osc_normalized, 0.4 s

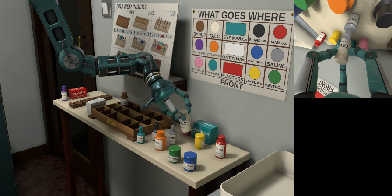R 522 -237 929, 55 -34 -77, 53 85 0, 32, tips 0 -25 151, 21 12 151, -21 12 151. Base. Camera -54 -1131 1335, 41 86 -31, 90 -44 -1

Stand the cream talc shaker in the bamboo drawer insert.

[-0.102, 0.236, 0.157, -0.203, -0.159, 0.199, 0.76, 0.000, 0.000, 0.000, 0.000, 0.000, 0.000, 0.000, 0.000, 0.000, 0.000, 0.000, 0.000]
